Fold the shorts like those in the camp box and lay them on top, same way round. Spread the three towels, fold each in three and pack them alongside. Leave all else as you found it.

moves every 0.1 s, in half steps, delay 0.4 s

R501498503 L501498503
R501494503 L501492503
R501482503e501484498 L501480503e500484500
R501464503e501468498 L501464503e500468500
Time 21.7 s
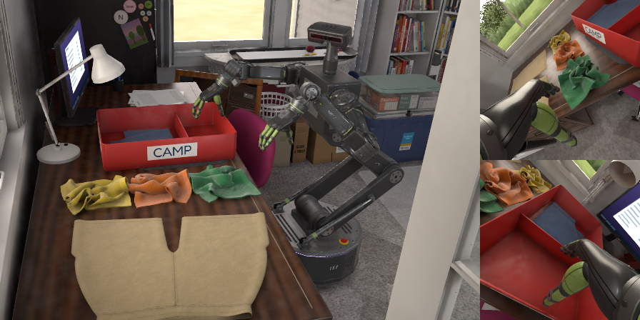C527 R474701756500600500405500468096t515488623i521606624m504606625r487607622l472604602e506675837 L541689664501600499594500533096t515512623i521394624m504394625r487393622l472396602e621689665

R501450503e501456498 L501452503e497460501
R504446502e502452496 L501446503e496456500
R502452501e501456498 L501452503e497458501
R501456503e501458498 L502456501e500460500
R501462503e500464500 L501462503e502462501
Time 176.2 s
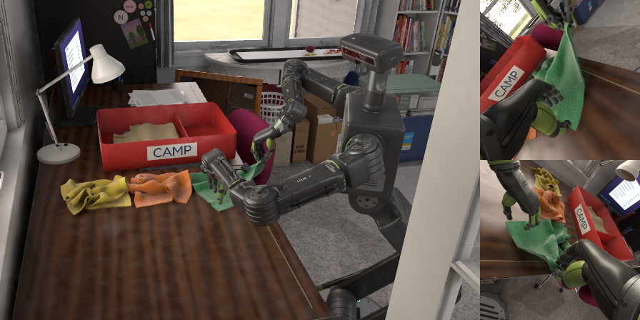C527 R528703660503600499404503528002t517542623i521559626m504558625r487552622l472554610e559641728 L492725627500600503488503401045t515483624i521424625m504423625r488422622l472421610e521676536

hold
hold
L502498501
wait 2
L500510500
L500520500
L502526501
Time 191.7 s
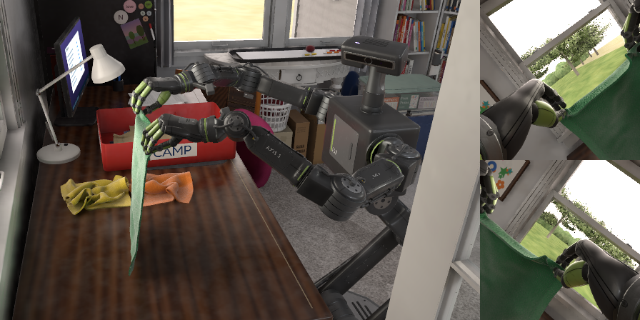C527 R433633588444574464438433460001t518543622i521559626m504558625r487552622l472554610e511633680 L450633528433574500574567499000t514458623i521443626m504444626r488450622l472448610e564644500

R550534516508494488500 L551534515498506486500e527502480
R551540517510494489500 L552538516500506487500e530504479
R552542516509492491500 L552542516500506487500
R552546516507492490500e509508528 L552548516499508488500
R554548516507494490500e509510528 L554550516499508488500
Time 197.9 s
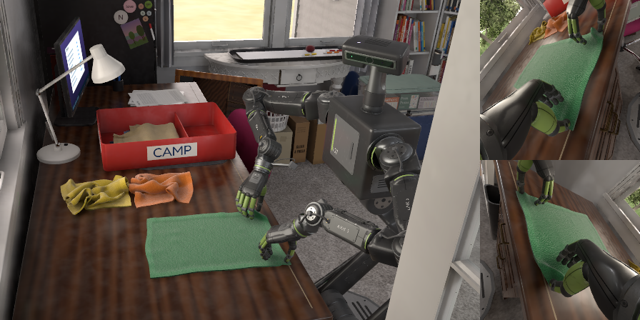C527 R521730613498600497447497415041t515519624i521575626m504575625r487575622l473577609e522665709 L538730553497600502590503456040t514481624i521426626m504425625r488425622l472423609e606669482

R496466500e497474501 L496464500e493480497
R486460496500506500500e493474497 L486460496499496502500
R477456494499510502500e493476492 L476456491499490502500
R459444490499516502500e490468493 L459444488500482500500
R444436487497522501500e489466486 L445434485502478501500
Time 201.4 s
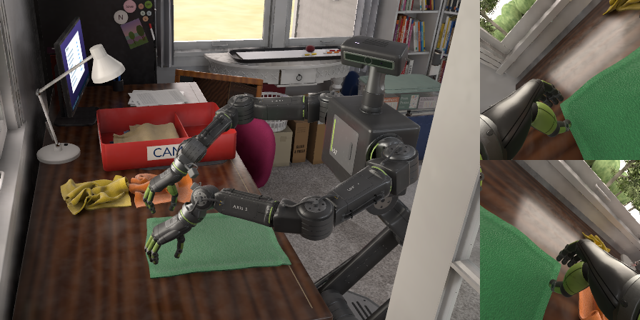C527 R442723598499600500403499477043t515518624i521576626m504576625r487576622l473578609e507661668 L455723536498600500599502515043t515482624i521424626m504424625r488423622l472422609e552670516

hold
R502498501
hold
R504504500 L502504501
R504514500 L504514502
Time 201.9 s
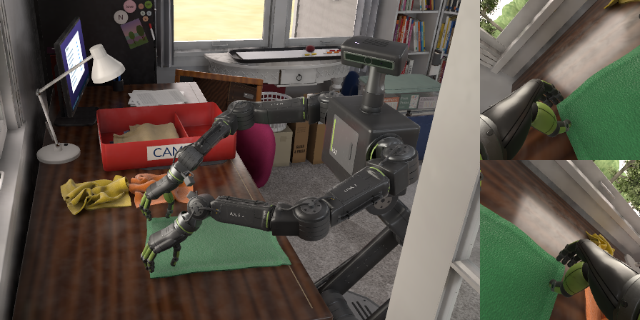C527 R441726597498600500403498477043t515518624i521576626m504576625r487576622l473578609e508663667 L453727536498600500599502516043t515482624i521424626m504424625r488423622l472422609e552671517

R504524502 L504522502e497504507
R502526501 L504524500
R502520501 L503518499
hold
hold
R502506501
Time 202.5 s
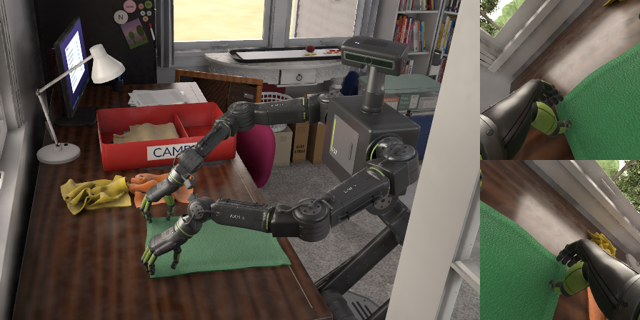C527 R441731597498600500403498477043t515518624i521576626m504576625r487576622l473578609e508665666 L453730536498600499599502515043t515482624i521424626m504424625r488423622l472422609e552672518

hold
Rt500505501i500495500m500495501r500495500l500495500 Lt500495500i500505500m500504500r500505500l500505500
Rt500505500m500495500
Lt500499500i500501500m500499500r500506500l500505500
Rt501507499i500496499r500494500l500494500 Lt501492499i500503499m500501500r500505500l500504500
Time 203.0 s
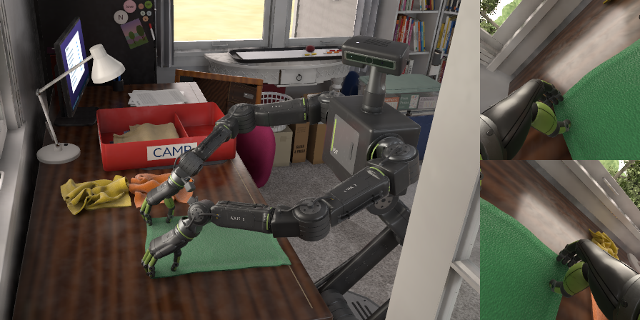C527 R441732597498600499403498477043t515518624i521576626m504576625r487576622l473578609e508666665 L453731536497600500599503515043t515482624i521424626m504424625r488423622l472422609e551673518

Rt501512498i500494499m500498499 Lt501486498i500506499m500502500l500504500
Rt502517497i500492498m500497499 Lt501482496i500508498m500505499
Ri500493499m500496499r500498500l500498500 Li500507499r500502500
Rt501510498i500494499m500496500r500497500l500497500 Lt501490498i500506499m500504499r500503500l500503500
Rt500506498i500495499m500496500r500496500l500496500 Lm500503500
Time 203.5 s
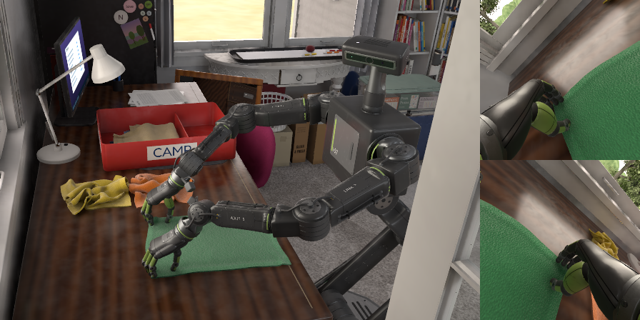C527 R441732597498600499403498477034t515522624i521570625m504571625r487569622l472571609e508666665 L453731536498600500599502515037t515480624i521428625m504427625r488431622l472428609e551673518

Rt500505499i500495499m500496500r500496500l500496500 Li500504499m500503500r500503500l500503500
Ri500495499m500497500r500496500l500496500 Lt500496499i500504499m500503500r500503500l500503500
Lm500503500r500503500l500503500
Rt500505499i499496499m500497500r500498500l500498500 Li500504500
Ri499496500r500498500l500498500 Lt500497499m500502500r500502500l500502500
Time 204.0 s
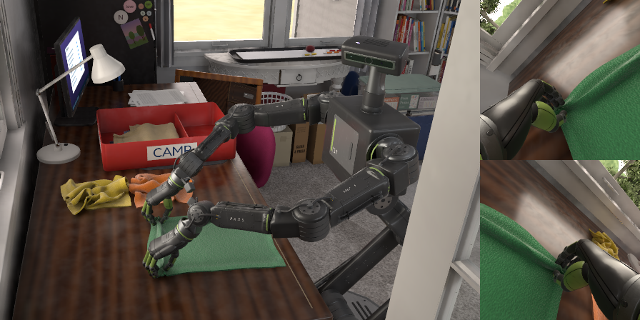C527 R441732597498600499403498477010t516538621i521562624m504565624r487563622l472565609e508666665 L453732536497600500599503515012t516462621i521437624m504433624r488435622l472433609e551673518

Lt500496500
Rt500505498i500495499m500497500r500498500l500498500 Lt500495499i500504499m500502500r500502500l500502500
Rt500506498i500495499r500498500l500498500 Lr500502500
Rm500497499 Lt500495498i499505499m500502500r500502500l500502500
Rr500498500
Rt500507498i500494498m500497499l500499500
L503504499m500502501r500501500
Lt501494499l500501500
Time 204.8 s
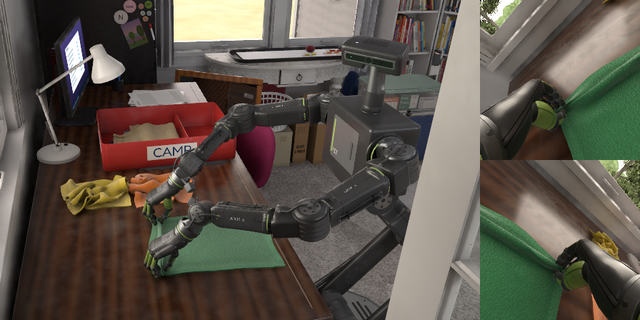C527 R441732597498600499403497477006t516539622i521559624m504562624r487558622l472560609e508666665 L453732536497600500599503515006t516461621i521440624m504438623r488440622l472438609e551673518

Li500505499
R505498503m500497500 L506498501t501493498m500502500r500501500l501502500
R507484503499500502500l500499500 L509486500t501493498i500506499r500502500
R514466504498500504500t500507498r500499500e498478519 L515468500498500504500t501492497m500503499l500502500
R522448506499502506500i500494498m501497499 L522448504498500508500r500502500
R533442509498500508500 L534442507498500508500i500507498m500503499
R541446510498500508500t500508497i500493498r500499500l501499500 L542446509498500508500l500501500
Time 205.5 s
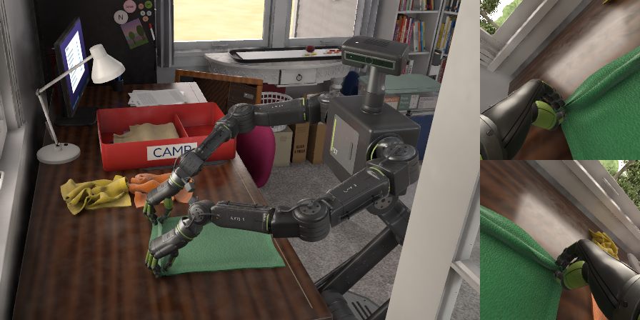C527 R442731597497600499403497477004t517540622i521559624m504560624r487557622l472559609e508665667 L454731536498600500599502515005t516460622i521441625m504440624r488442622l473441609e552673517

R548454511498500510500 L549454509499500511500
R554462512498500514500 L555462510498500514500t501491497r500501500
R560474513497500516500i499493498m500497499e506492538 L559474510497500516500
R564482514496500518500e507494536 L563482512499500517500m500503499
R566494515496500518500 L565496512499500517500
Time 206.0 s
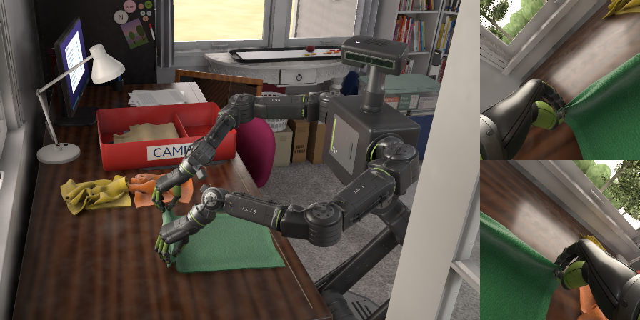C527 R450718599489599497403489478003t517540622i522558624m505559624r487555622l473557609e508659676 L462718537489599498598511515005t516460622i521441625m504440624r488444622l472442609e560669506

R564508514497500516500r500499500l500499500 L565508512497500516500e547518471
R562522513497500516500 L563520512497500516500e547522475
R558530512495500515500 L560528513497500516500i499508497l500501500e544528481
R557536511496500514500 L557536511498500514500
R550540510497500512500 L550540510499500513500m500504499
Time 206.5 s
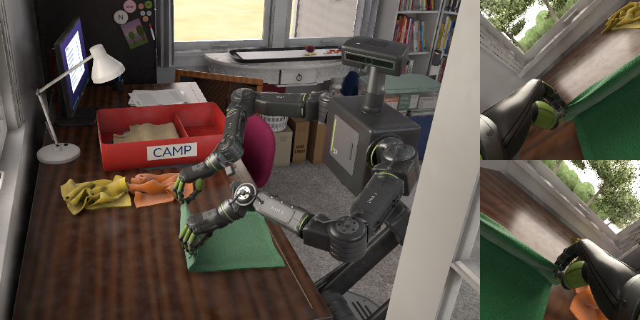C527 R466714602473596494406472478003t517541622i521558625m504559624r487555622l473557609e510659686 L478715540473596495595528515004t516460622i521440625m504440625r488445622l472443609e573673496

R541538510498500510500 L542540509499500511500
R530532507498500508500 L531534505498500508500
R517522506499500506500 L518522504
R508510502 L508510502499500502500
Lr500501500
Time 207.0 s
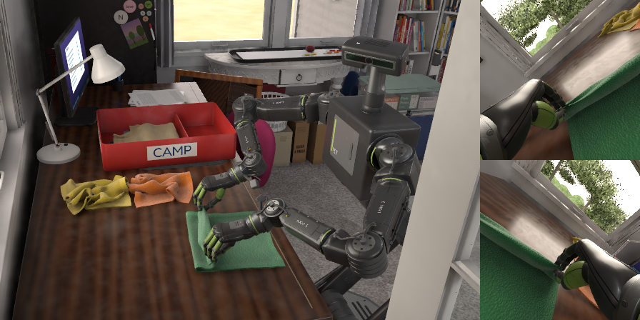C527 R480724605461592490411460479003t517541622i521558625m504559624r487554622l473556609e513669688 L492724543460591494590540515004t516459622i521440625m504440625r488445622l472443609e584681492

hold
R501498503
R497498501502500496500t500506498i500494498m500498499r500501500l500501500 L497498501500500496500t500494498i500507498m500503499r500499500l500499500
R491498500502500492500t499498500i500500499m500502500r500506500l499506501 L492498498502500492500t500502500i500502499m500499499r500494500l500494501
R487496499502500486500t498485502i500511500m500511501r500514500l499514501e495478497 L487496499502500486500t499515502i500491500m500490500r500486500l499487501
R487496499505500480500t498479503i500516501m500515501r500518500l500515501 L486494498502500481500t499521502i500486500m500486500r500482500l500485501
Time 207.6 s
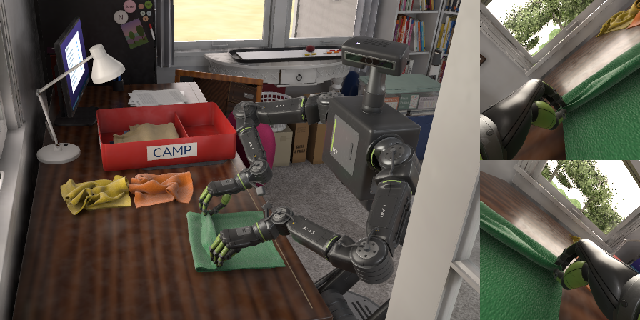C527 R482727605459591490412458479003t517541622i521558625m504559624r487554622l473556609e513672688 L494727543458591493589542514004t516459622i521440625m504440625r488445622l472443609e586683492

R490494498506500477500i500513501m500511501r500509500l499513500 L489492499504500478500t499517502i500488500m500490500r500491499l500489500
R494494499506500472500t500485500i500512500m500512500r500511500l501512499 L494494499505500471500t500515501i500487500m500488500r500490500l500488500
R498492499507500470500t500492500r500509500l501510499 L497492501504500469500i500492500r500491500l501490499
R500494500508500468500 L499492502504500469500e464468510
R502494501507500470500t500498500l500503500 L502494501505500469500t500502500m500498500
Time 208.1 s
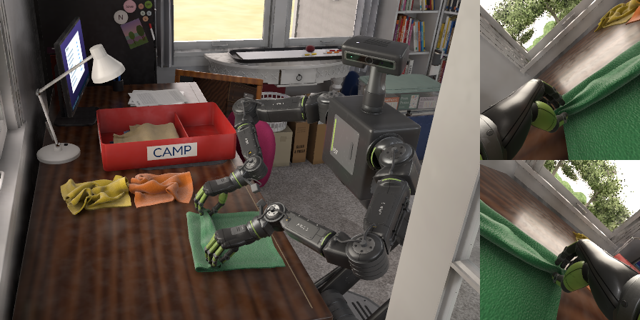C527 R480727605468594492408467479023t515529624i521567625m504568625r487567622l472568610e512668688 L492727543468594495593533515023t515471623i521433625m504432625r488433622l471432610e582680493

R504496502506500472500 L504496502505500469500
R504496500504500478500 L504496502504500478500
hold
R502498501501500498500
hold
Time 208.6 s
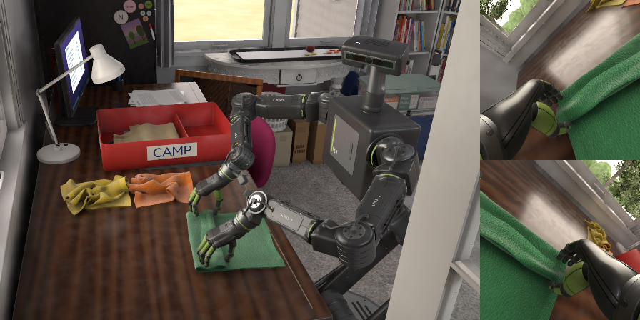C527 R480726605495600499403495478050t515515625i521579625m504580625r487579622l473582609e511663686 L492726543495600499599505516050t515485624i521421625m504420625r488421622l473419609e574673495

L502498501
R497496501502500496500t500495500i500505500m500505500r500505500l500505500 L497498501500500496500t500505500i500495500m500495500r500495500l500495500
R494494499502500490500e495486487 L493494501502500490500
R491492496504500482500 L490492502504500482500l500496500
R489492495506500474500 L488492501504500473500
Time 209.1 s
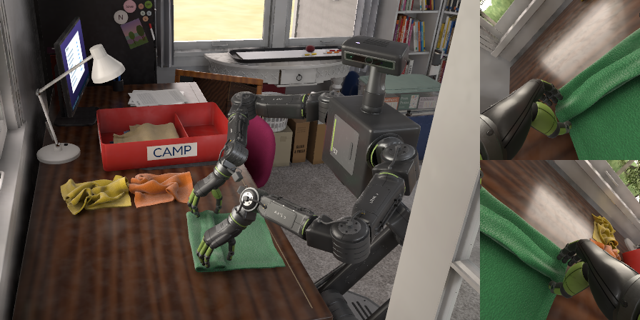C527 R480726605505600501403505478050t515515624i521579625m504580625r487580622l472582609e510661685 L492726543505600501599495516050t515486624i521421625m504420625r488420622l473419609e572672496

R491494496506500468500t500497500i500503500m500503500r500503500l501501500 L490494502504500467500t500503500i500497500m500497500r500497500l500498500
R498498499507500466500t500497500l501502500 L497498503505500465500l500498500
R509500500507500470500l500502500 L507500503505500471500l500498500
R517502501506498478500 L515500505503500479500
R524502505503500488500 L526502506501500487500
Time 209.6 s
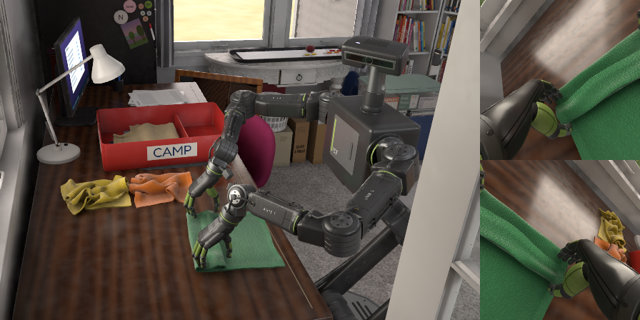C527 R478725604525597506406525478060t515509624i521584625m504585625r487585622l472587609e509659681 L490725543525597504596475515060t515491624i521415625m504415625r488415622l472413609e565669501

R532502508 L532502506501500494500e509496491
R540500510501500498500 L540502508
R546500510 L545500508
R549500509500500500500 L549502509
R550500510e503496517 L551500508
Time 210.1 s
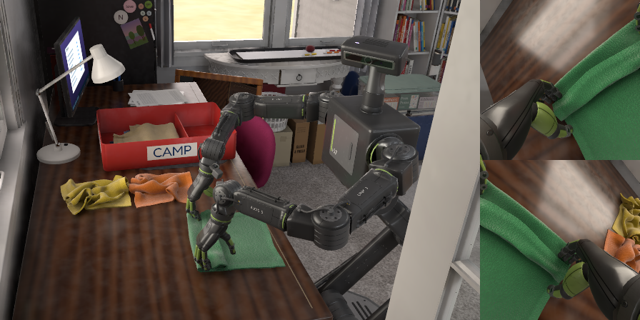C527 R483726605541591509412542480065t515507624i521587625m504587625r487587622l472589609e508659678 L495726544541591506590458514065t515493625i521413625m504413625r488413622l472411609e561668504

R554500512 L555500510
R556500513 L557500511
R554500512t500503500i500498500m500499500r500494500l500494500 L554500512t500497500i500502500m500501500r500506500l500506500
R552500511t500509500i500495500m500498500 L552500511t500492500i500504500m500502500
R550490512499500506500t500505500i500494500m500489500l500493500 L550492510499500506500t500490500i500511500m500511500l500505500
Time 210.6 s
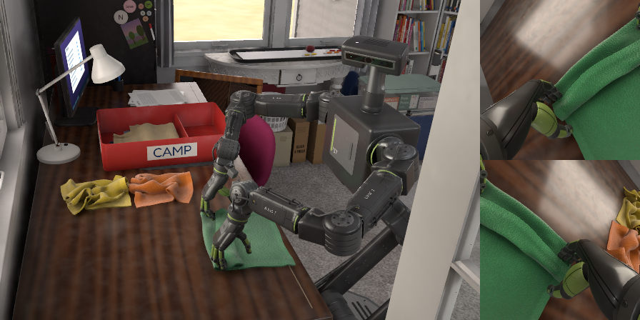C527 R495726607541591509412542480065t515507624i521587625m504587625r487587622l472589609e509659682 L507726547541591506590458514065t515493625i521413625m504413625r488413622l472411609e567668499

R550476512497500516500t500505500i500494500r500495500 L550476510497500516500t500497500i500502500m500501500r500503500l500502500
R546460510494500523500t500504500i500494500m500495500r500495500l500496500 L546460510497500525500t500493499i500505500m500503500r500504500l500504500
R539450507493500530500i500495500m500497500e501472507 L538448509495500529500t500501500i500501500m500501500r500507500l500506500e533478476
R526448506494500528500t500499500i499500500m500499500r500496500l500496500 L526448506495500529500t500495500i500505500m500504500
R516454503496500522500t500504500i500498500m500497500r500495500l500495500 L516454503496500522500t500499500m500504500r500501500l500501500
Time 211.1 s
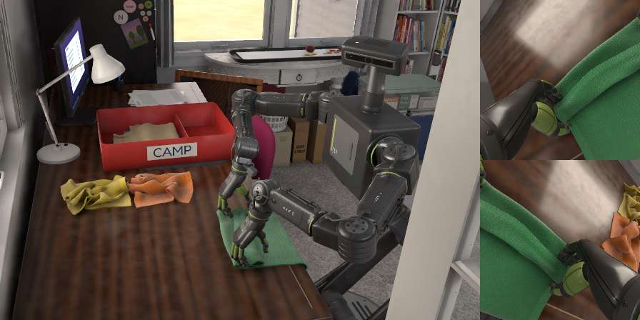C527 R510724610535593508409536479052t515513624i521581625m504579625r487581622l472581610e511659688 L522724550536593505592464515049t515485625i521421625m504420625r488419622l472417609e577669492

R508470502498500514500t500499500i500501500m499500500r500500499l500500499 L508468502498500514500t500498500i500501500m500501500r500501500l500502500
R504486502t500507499i500497500m500499500r500502500l500502500 Lt500492499i500504500m500502500r500502500l500503500
Rt500501500i500501500l500503500 Lt500498500i500502500m500501500r500499500l500499500
Ri500499500 Lt500502500i500501500m500502500
Li500498500
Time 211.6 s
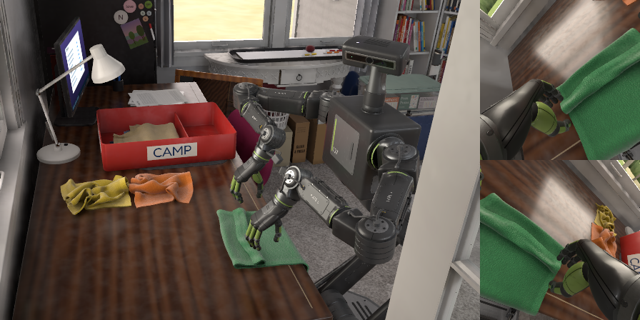C527 R516713611514599503404514478044t515517624i521577625m504576625r487574622l472575609e511653688 L527713551514599502598486516044t515481624i521424625m504422625r488424622l472423609e584665487

Rt500499500m500501500
Li500499500
hold
hold
hold
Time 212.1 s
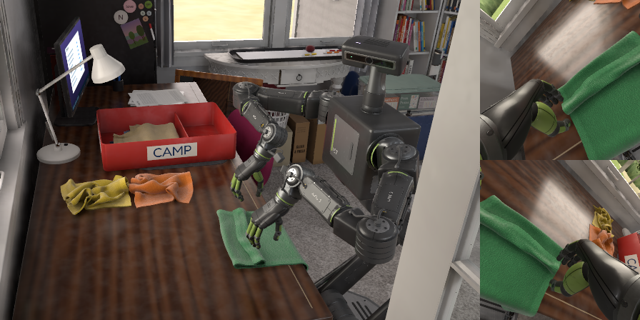C527 R515713611514599503404514478042t515518624i521576625m504575625r487577622l472578609e511653688 L527713551514599502598486516042t515481624i521425625m504424625r488424622l472422609e584665487

hold
hold
hold
hold
hold
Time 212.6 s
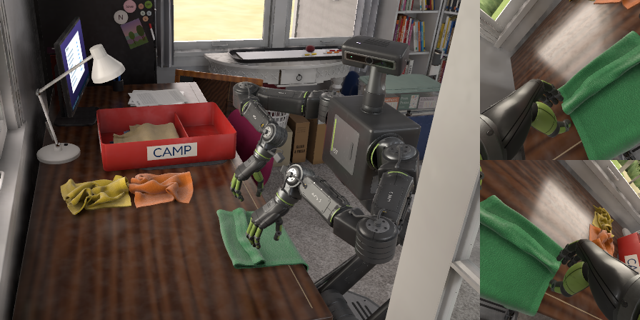C527 R515713611514599503404514478043t515518624i521576625m504576625r487577622l472578609e511653688 L527713551514599502598486516043t515482624i521424625m504424625r488424622l472422609e584665487

hold
hold
hold
hold
hold
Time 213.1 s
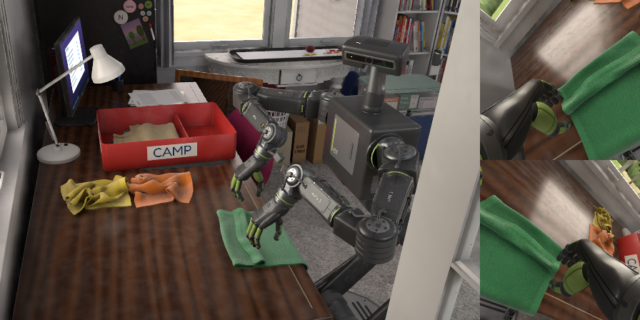C527 R515713611514599503404514478043t515518624i521576625m504576625r487577622l472578609e511653688 L527713551514599502598486516043t515482624i521424625m504424625r488424622l472422609e584665487

hold
R497510497497498507500t500499500i500501500m500501500r500501500l500501500 L498508499499500506500t500501500i500499500m500499500r500499500l500499500
R493522492496498514500 L494520495498498514500
R490534489494498522500 L492534494494496522500
R488540488494498526500 L492542494494496526500
R494540493494498522500 L495542496497496521500
R499538497496500514500e499526493 L501538498499498513500
R502536501e500520496 L502534501499498506500
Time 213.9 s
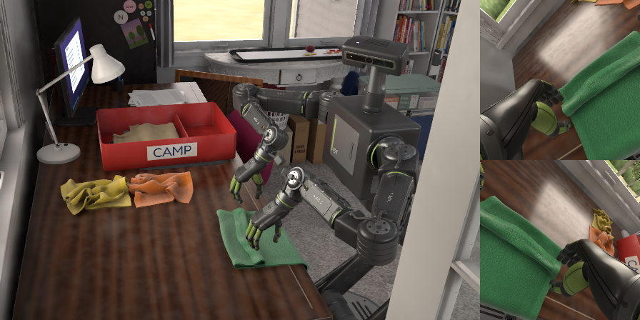C527 R514716610507600502403507477045t515517624i521577625m504577625r487577622l472579609e510657687 L526716550507600501598493517044t515483624i521423625m504423625r488423622l472421609e586668487

R502532501499500502500e502520496 L501530503
R502522501e501512498 L501522503
R501514503 L502514501
R501506503 L502506501
hold
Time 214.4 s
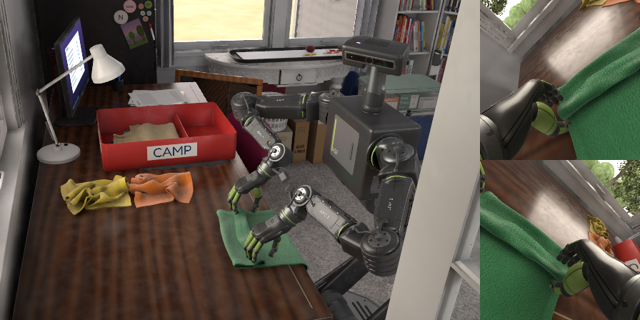C527 R512726608494600499403493476045t515517624i521577625m504577625r487577622l472579609e510663684 L524726549494600499598507519045t515483624i521423625m504423625r488423622l472421609e589674487

hold
Rt500505500i500496500m500495500r500495500l500496500 Lt500495500i500505500m500505500r500505500l500504500
hold
Rt500504500i500496500l500496500 Lt500496500l500504500
Rt500502500i500499500m500499500r500495500l500495500 Lt500496500m500501500r500505500l500505500
Rt501507499i500496500m500499500l500495500 Lt500501500r500501500l500502500
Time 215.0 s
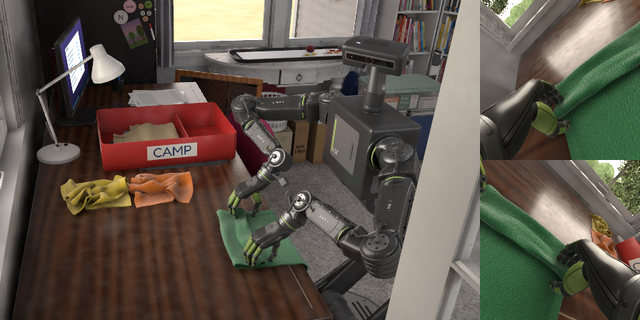C527 R512730608493600498403493476045t515517624i521577625m504577625r487577622l472579609e510665684 L524730549493600499598507519045t515483624i521423625m504423625r488423622l472421609e589675488

Rt500502500i500499500r500496500 Lt500495499i500504499m500502499r500505500l500505500
Rt500506499i500496500m500498500r500497500l500497500 Lt500496500i500505500m500504500r500503500
Rt500501500i500496500m500495500 Lm500504500
Lm500504501
Rt500499500i500499500m499500500r500498500l501498500 Lt500498500m500501500r500503500l500503500
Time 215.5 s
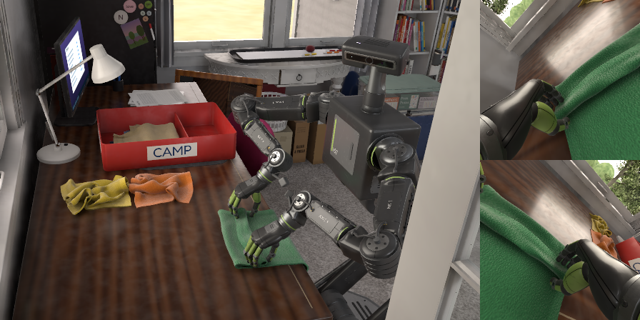C527 R512730608493600498403493476035t515523624i521573625m504573625r487570622l472572609e510665684 L524730549493600499598507519035t515477624i521428625m504427625r488430622l472427609e589675488

Rt500505499i500497499m500499499r500497500l501497500 Lt501491498i500505499m500502499r500504500l500504500
Rt500500501i500498500m500498500r500500499l501500500 Lt501485496i500508498m500504499r500504500l500504500
Rt500503500i500497500m500498500r500497500l500498500
Rt501507498i500495499m500497500 Lt500494499r500502500l500502500
Rt501514496i500492498m500495499r500496500l500496500 Lt500501501i500501500r500502500l501502500
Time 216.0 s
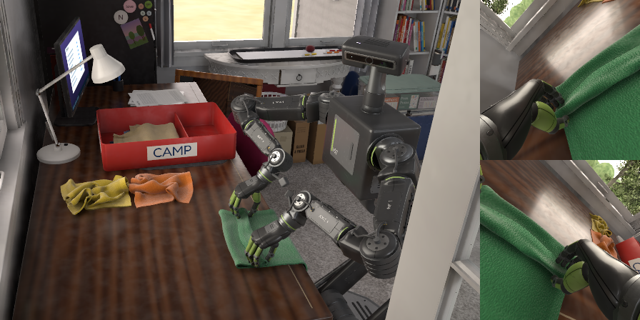C527 R512730608493600498403493476027t515527624i521569625m504569625r487567622l472569609e510665684 L524730549493600499598507519026t515473624i521432625m504432625r488433622l472431609e589675488

Rt501510497m500496499 Lt499503501r500502500l501502500
Rt500507498m500497499r500498500 Lt500498500i500503500m500501500r500502500l500502500
Rt500505499i499496500m500497500r500498500l500498500 Lt500492498i500506499m500503500r500502500l500502500
Ri499496499 Lt501491497m500503499
Rt500505499i500495499m500497500r500498500l500498500 Lt501491497i499506498m500504499r500502500l500502500
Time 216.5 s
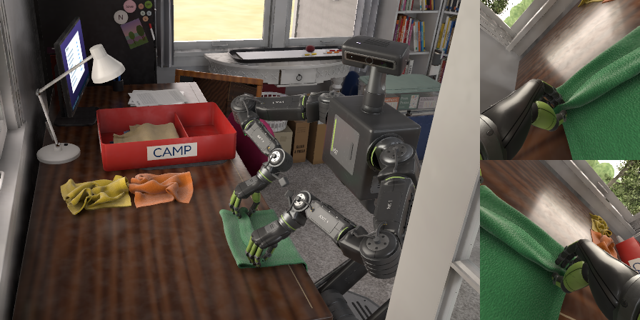C527 R512730608493600498403493476015t516535622i521564624m504566625r487564622l473566609e510665684 L524730549493600499598507519011t516462622i521438624m504435624r488438622l472436609e589675488

Rt500505499i500495499m500497499r500497500l500498500 Lr500502500
Ri500495499m500497499l500498500
Rt499505499i500494499m500496499l500498500 Ll500501500
Rt499506498r500498500 Li500506499
Ri500494498l500498500
Rt499507498i500493498m500496499r500498500
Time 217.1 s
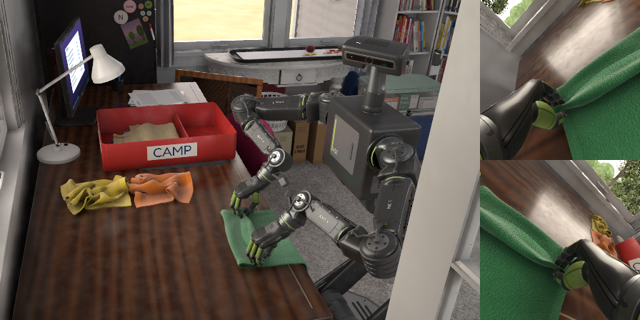C527 R512730608493600498403493476006t517540621i521561624m504562625r487560622l473561609e510665684 L524730549493600499598507519007t516461622i521440624m504438624r488442622l472440609e589675488

Lt501491497i500506498m500503499r500501500l500501500
R497492501 L500492500
R494478499500502500500m500496499r500498500l500499500 L496478500i500506498
R486462498t499508497i499493498 L486462498
R474450494l500499500 L476450495e483470499
R460444492m501496498l500499500 L463444494
R449444492501500498500i500492497 L453444491
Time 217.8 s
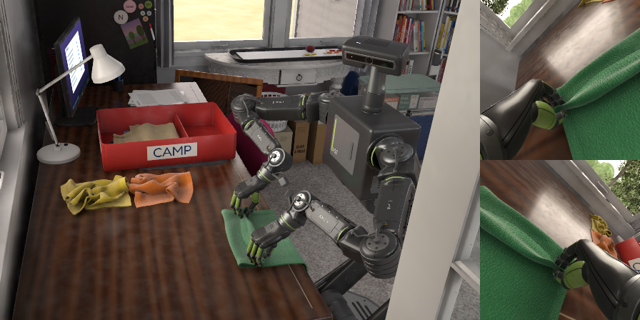C527 R512729608493600498403493476004t517541622i521560625m504560625r487557622l473559609e510664684 L524729549494600499598507519006t516461622i521441625m504439624r488443622l472441609e589675488

R441452490e500464509 L447452491501498498500
R440464487501498498500i500492498m500496499e499470506 L443464489
R441480486e498482499 L442480486501498498500
R441496486498496499500e499494497 L445496485r500501500
R439512485498496499500t499509497r500499500l500499500 L445510485500498500500
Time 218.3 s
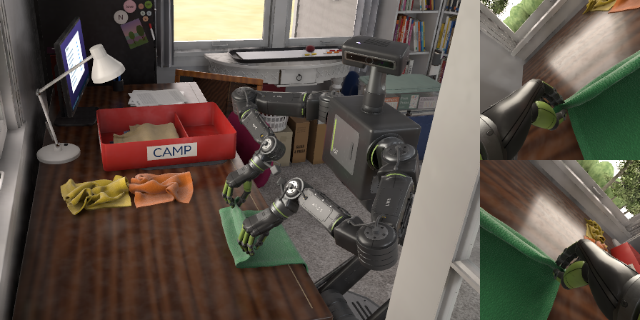C527 R501716606494600499403494477004t517541622i521560625m504560625r487555622l472557609e510654686 L515716547494600499598506520006t516461622i521441625m504439624r488443622l472441609e583667488

R438522487500496500500m500496498 L445520485
R439528485500496500500i499492497 L445528485500498500500
R437530484500496500500m500495498 L443530485
R437528484500496500500r500499500 L443528485i499507498e473506520
R437524484500496500500 L444524483
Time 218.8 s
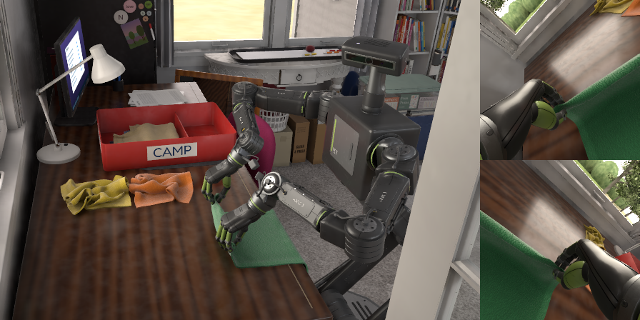C527 R486714603496600499404496474004t517540622i521559625m504559625r487555622l472557609e510653686 L500714543496600499598504521006t516461622i521441625m504439624r488444622l472441609e577667491

R437520484 L444520483500498500500
R440520483499498502500e495510464 L443520485t501490497m500503500l500501500
R440520483499498502500e495508463 L441520484499500502500
R437520484499496502500e495510458 L440520481
R445516485e498516462 L448516484m500503499r500501500
